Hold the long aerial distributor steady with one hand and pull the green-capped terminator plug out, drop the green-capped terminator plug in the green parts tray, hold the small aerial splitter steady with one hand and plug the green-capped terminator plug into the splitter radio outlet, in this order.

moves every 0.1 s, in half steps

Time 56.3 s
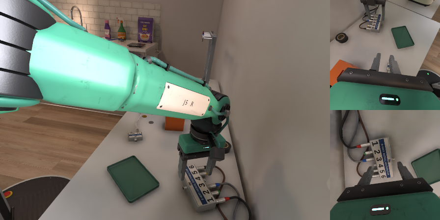C527 R530598343500600500404500472073e462507289 L490579398532566433406513468026e406560498

L496496501
hold
R497498499500500500492
R499508503
R498520507500498500492
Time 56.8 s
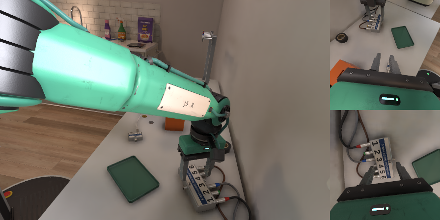C527 R530599343500600500404500472064e462507290 L489579398532566433406513468026e406560498

R498524507
R497518505
R498514501
R497512499
hold
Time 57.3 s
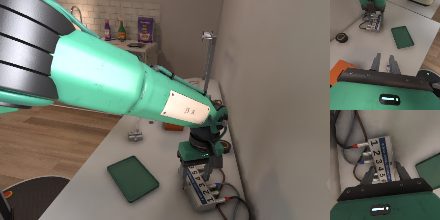C527 R531605344500600500404500471064e464508292 L489579398532566433406513468026e406560498

R496500501
R496498501502500499460
R496498499502500499460
R497496499500500500460
R498496501500500500490
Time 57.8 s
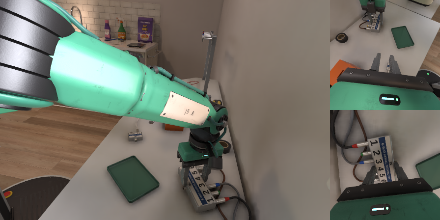C527 R530605344500600500404500471054e464508292 L489579398532566433406513468026e405560498

R498496501499500498490
R496496501499500498490
hold
hold
R497496499
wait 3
R489494512
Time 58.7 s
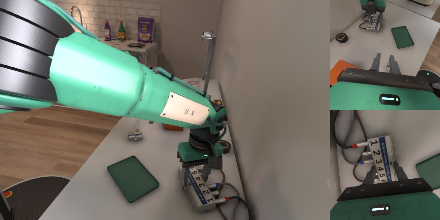C527 R530605344500600500404500471054e464508292 L489579398532566433406513468026e405560498

R480494523
R470494537
R463494548500500500500
R459494554
R457494554
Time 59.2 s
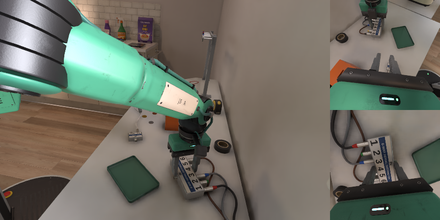C527 R523605354500600500404500471054e466505295 L489579398532566433406513468026e406560498

R457494554
R457494554
R457494554
R459494554
R461496553
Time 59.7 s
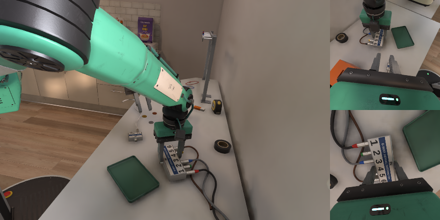C527 R512604369500600500404500471054e469500302 L489579398532566433406513468026e406560498

R461496549
R468496538
R478496528500500500514
R488498514500500500512
hold
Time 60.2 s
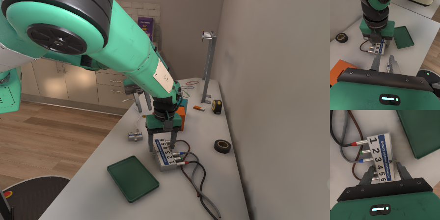C527 R506605378500600500404500471066e472497308 L489579398532566433406513468026e406560498

hold
hold
hold
R498478501500502500500
R499462498500504500495
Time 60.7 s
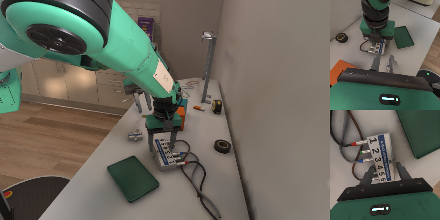C527 R506603378500600500404500471066e471497308 L489579398532566433406513468026e406560498

R503468497500514500500
R505484496500526500496
R509492495500534500500
R510494492499536498496
R510494492499536498500e501490510
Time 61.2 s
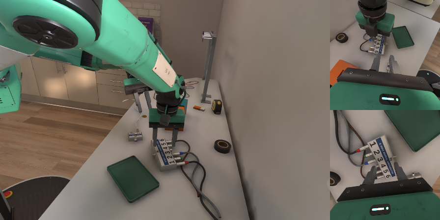C527 R508599377500600500400500495053e470495306 L490579398532566433406513468026e406560498

R511492494500536500495
R511492494500536500500
R510494492500536500495
R510496492500536500500
R510496492500536500496
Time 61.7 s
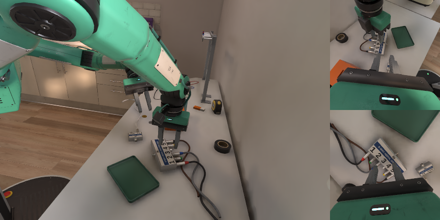C527 R512598375500600501404500528043e469493307 L489579398532566433406513468026e406560498

R508498493500536500500
R510498492497538499495 L499500498500498500500
R511498494497538499500 L510512480494490500500
R511498494500536500496 L524524458486482502500
R510500492500536500500 L534534444482474502500
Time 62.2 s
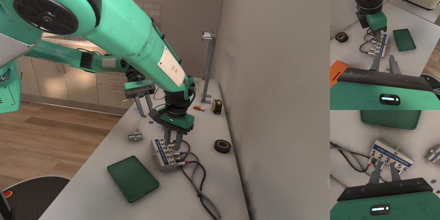C527 R515598373500600500420500559030e470492309 L492582394536563432408510461026e406563495

R510502491500536500495 L541536438480470502500
R510502492500536500500 L539536439480472502500
R511502494500536500495 L534534444482474502500e506532441
R511502494499536498500e506494517 L529532455487482500500e506520448
R510502492499536498496e506494517 L527530460
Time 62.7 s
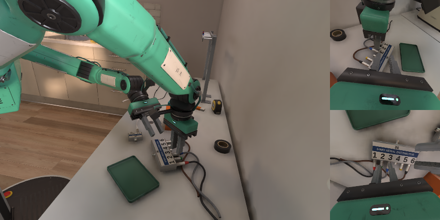C527 R519599371500600500444500583020e470491311 L503592378550554432419500441026e408571480

R508502493500536500500 L524528465
R508504493500534500497 L521526468
R509502495500528500500 L511516482
R505500496500522500500
R499498498500512500500
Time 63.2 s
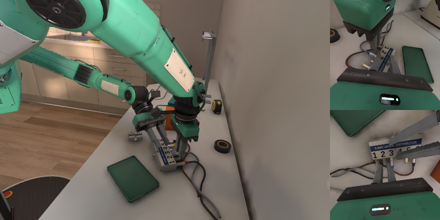C527 R521601369499600500470500595013e471490313 L507598372551553432420500440026e409573471

hold
hold
R498498501
L498500501
R498504501499500498500 L500512500
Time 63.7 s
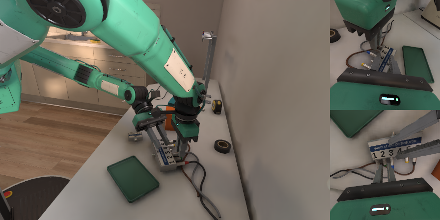C527 R521601369500600500471500596013e471490313 L507598372551553432420500440026e409573471

R498512501 L500524500498500501500
R500518500 L497528499e498506492
R501516502 L496524501e501498497
R498508501 L496524501e501496497
L497532503e503500495
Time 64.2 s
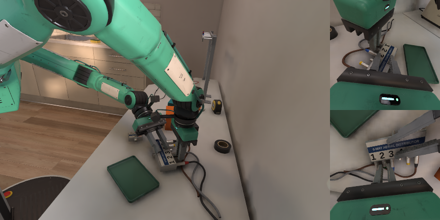C527 R521604369500600500471500596013e473491315 L507602371552551431420500440026e409573470

L499534504
hold
hold
hold
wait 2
R503500501
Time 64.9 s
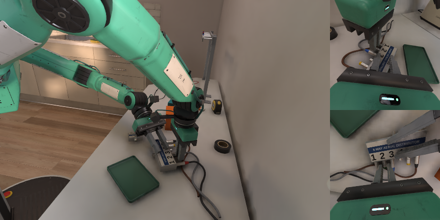C527 R521605369500600500471500596013e473492315 L507602371552549430420500440026e409574470

R504500501
hold
hold
hold
R500506500 L500542506e501498491
R498512501 L500546506e502496493
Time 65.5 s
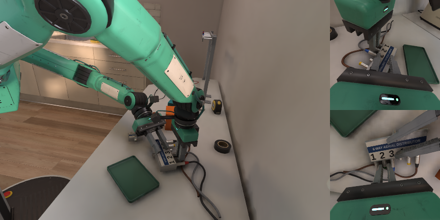C527 R522606369500600500471500596013e473492315 L507602371552548430420500440026e409573471

R498514501 L500548506
R500514500
R502510499502500499487
hold
hold
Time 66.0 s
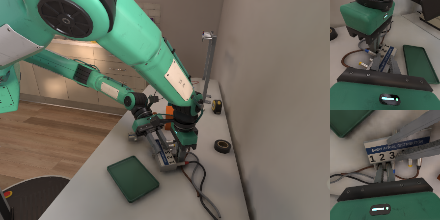C527 R522608369501600500471500596010e474494316 L507602371552548429420500440026e409573471

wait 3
R503500501
R505500503
R507500502
R509500503500500500500
hold
R511498503
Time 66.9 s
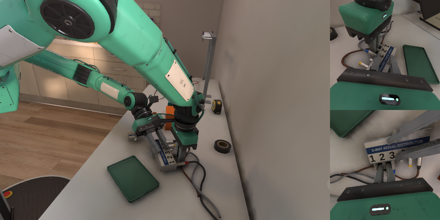C527 R522608369499600500471500596010e474494316 L507602371552548430420500440026e409573471

hold
R514498504 L500548506
hold
R514498504
R516498503
R516498505
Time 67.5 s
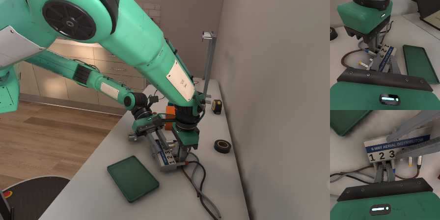C527 R523608370499600500471500596010e475495317 L507602371553548430420500440026e409573471

R518498504
R512500504
hold
R502500499
hold
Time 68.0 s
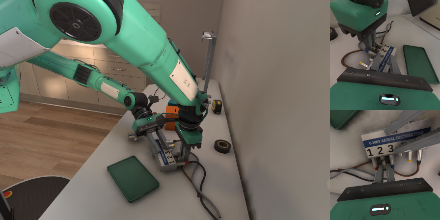C527 R525608371500600500471500596010e475495318 L507602371552548429420500440026e409573471

hold
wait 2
R502502499
R502504499
hold
hold
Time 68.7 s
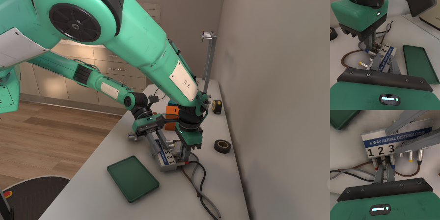C527 R526608370500600500471500596010e475495318 L507602371552548429420500440026e409573471

hold
R500476500 L498524507
R500452500 L497500509
R489440499500494500500e480470483 L492476515
R476444497500484500500 L480454521
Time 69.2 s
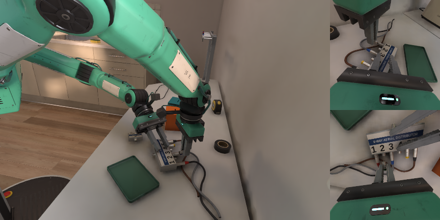C527 R525599370500600501468499595010e472491314 L507599373551552431420499440026e410570473

R465460497500474500500 L460442538504502501500e499470559
R465482495500466500500 L445450552504506501500e491474575
R467496494500462500500 L433462553508514504500e486476574
R464500493498462501500 L425472548513524508500e485476564
R459500490498462501500 L418476544516528510500e485476557
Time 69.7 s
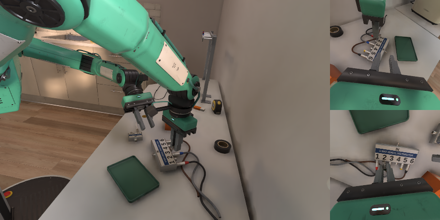C527 R516596368500600500439500580010e467490307 L491589386541559430413501450026e407563492

R457500491500462500500 L417478542515528508500e484478554
R458500493500462500500 L428484538513526506500e487482542
R460500492500462500500 L444488529509520508500
R460500492500462500500 L467492515506512504500
R460500492500464500500
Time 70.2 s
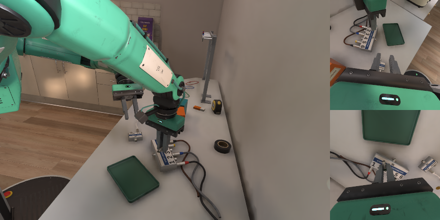C527 R505596366501600501415500553010e463492299 L477585394526567431406501465026e404558503

R460500492500464500500
R460500492498462501500
R460500492498462501500
R460500492501462502500
R460500492501462502500e487508481
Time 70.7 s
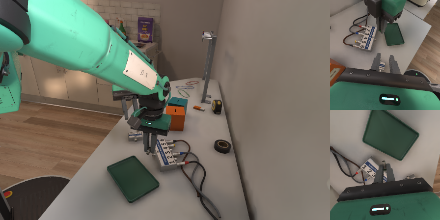C527 R495596364500600500402500521010e459495292 L478585393526567431406500465026e404558503

R460500492500462500500
R458498493500462500500
R460498492500462500500
R461500492500462500500
R462502494500462500500
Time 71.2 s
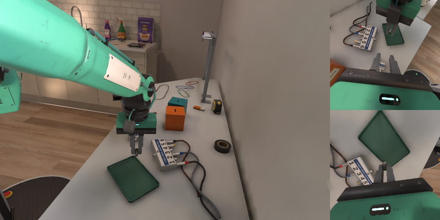C527 R485596362500600500401500485010e455497286 L478585393526567431406500465026e404558503

R467502494500464500500
R471506495500466500500
R475524495500478500500
R482540496e515516506
R487530498e513512506
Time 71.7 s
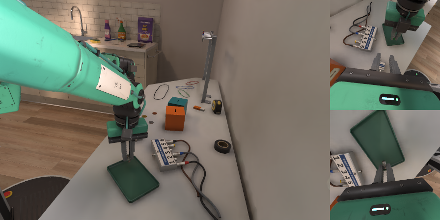C527 R479603361500600500406500465010e454499285 L478585393526567431406500465026e404558503

hold
R496498499 L496498501
hold
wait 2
R498498501
R498504501
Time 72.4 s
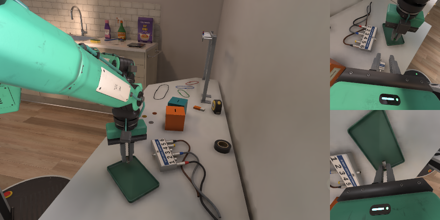C527 R479603361500600500406500465010e454500285 L478585394526567431406500465026e404559503

R499518498497498499500
R499524496
R499520498
R497510499500500500515
R497502499500500500514
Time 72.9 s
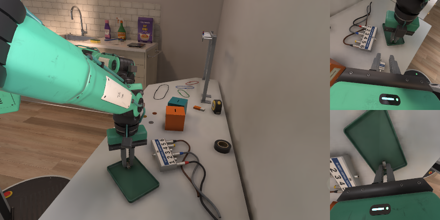C527 R479608360500600499406500465010e457503286 L478586393526567431406500465026e404559503

hold
R498498501
hold
hold
hold
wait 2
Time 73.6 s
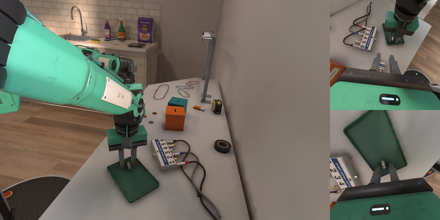C527 R479608360500600499406500465024e457503286 L478585393526567431406500465026e404559503

R494496500
R494494500
hold
hold
hold
R496476501
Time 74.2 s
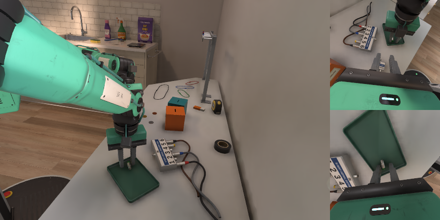C527 R479608360500600499406500465024e456502286 L478585394526567431406500465026e404559503

R501454502500500500511
R517440513502502499500
R540442525500504500517
R565460538500506500500e532474546
R581484547500508500513
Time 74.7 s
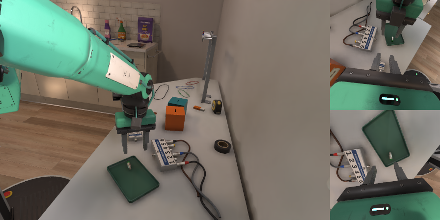C527 R487595365500600500406500467052e457496289 L477585393526567431406500465026e404559503

R582496551500508500500
R574502547502506499500
R557514538
R538522527
R520516515
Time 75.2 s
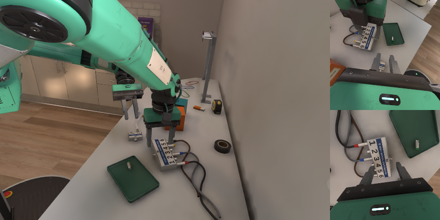C527 R505598376499600500404499471066e469493306 L478586393526567431406500465026e404558503

R506504504
R498498501
hold
R498500501
R500512500
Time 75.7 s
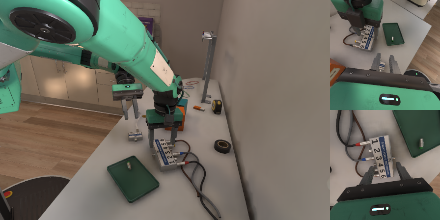C527 R506599377500600500404500471066e469494307 L477585394526567431406500465026e404558503

R500524500499500498500
R500526500
R497518499
R497508499
hold
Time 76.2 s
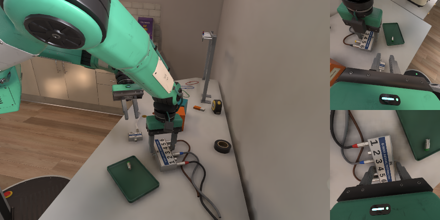C527 R506605377500600500404500471066e471495309 L478586393526567431406500465026e404558503

hold
R496498501500500500460
R496498501500500500460
R498498501500500500460
R498498501500500500490
R498498501500500500490
R498498501500500500490
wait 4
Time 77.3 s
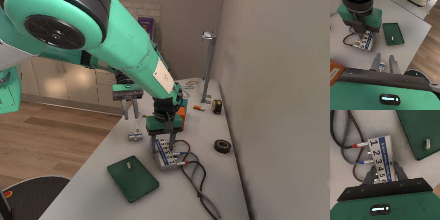C527 R506605377500600500404500471054e471496309 L477585393526567431406500465026e404558503

R505496490
R514494479
R522494465
R527496460 L496498495
R529496455 L498504473
